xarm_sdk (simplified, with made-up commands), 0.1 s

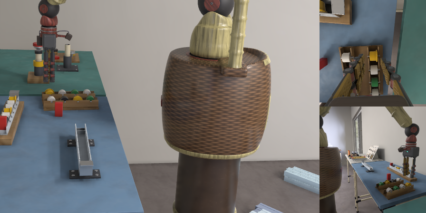R 673 -218 112, 1 0 -100, 27 -96 0, 40. Camera 229 1807 668, -1 -95 -31, -100 -1 7
arm.set_servo_cartesian([672.8, -217.7, 111.6, 179.8, -0.3, 15.8])
arm.set_gripper_position(256)

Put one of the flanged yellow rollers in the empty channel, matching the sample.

arm.set_servo_cartesian([669.1, -220.4, 85.8, 179.7, -0.3, 15.7])
